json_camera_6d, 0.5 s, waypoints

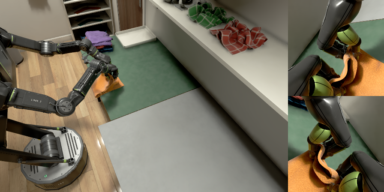R -225 -130 1296, 2 61 79, 48 -70 53, 0, tips 18 32 124, 20 49 125, 3 46 125, -12 46 121, -27 49 109. L -261 -178 1339, 5 66 75, -99 -6 12, 1, tips 20 -32 125, 23 -50 126, 4 -46 125, -11 -45 121, -28 -49 110. Base. Camera 1803, 0 -65 -76
{"right": {"position": [-0.225, -0.130, 1.296], "rotation": [-0.874, -0.375, 0.307, 0.485, -0.696, 0.529], "gripper": 0.000, "thumb": [0.018, 0.032, 0.124], "index": [0.020, 0.049, 0.125], "middle": [0.003, 0.046, 0.125], "ring": [-0.012, 0.046, 0.121], "little": [-0.027, 0.049, 0.109]}, "left": {"position": [-0.261, -0.178, 1.339], "rotation": [-0.126, 0.749, -0.650, -0.991, -0.065, 0.117], "gripper": 0.001, "thumb": [0.020, -0.032, 0.125], "index": [0.023, -0.050, 0.126], "middle": [0.004, -0.046, 0.125], "ring": [-0.011, -0.045, 0.121], "little": [-0.028, -0.049, 0.110]}, "base": [0.000, 0.000, 0.000]}

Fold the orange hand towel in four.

{"right": {"position": [-0.199, -0.113, 1.333], "rotation": [-0.881, -0.363, 0.304, 0.471, -0.605, 0.642], "gripper": 0.000, "thumb": [0.018, 0.058, 0.115], "index": [0.019, 0.034, 0.118], "middle": [0.004, 0.039, 0.121], "ring": [-0.012, 0.047, 0.120], "little": [-0.028, 0.050, 0.109]}, "left": {"position": [-0.240, -0.165, 1.380], "rotation": [-0.106, 0.757, -0.645, -0.989, -0.145, -0.008], "gripper": 0.000, "thumb": [0.018, -0.059, 0.114], "index": [0.019, -0.033, 0.118], "middle": [0.005, -0.040, 0.122], "ring": [-0.011, -0.045, 0.120], "little": [-0.027, -0.050, 0.110]}, "base": [0.000, 0.000, 0.000]}
